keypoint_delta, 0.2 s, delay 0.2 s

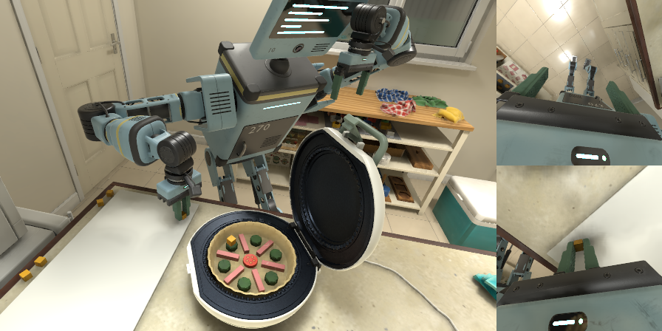R -146 547 573, 0 100 -1, -63 -1 -78, 17. L 334 261 852, 0 100 0, -85 0 -53, 110. Base. Camera 571, 4 55 84, 100 -7 0

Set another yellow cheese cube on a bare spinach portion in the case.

R501493500497499496502499503 L500500500 B500500500
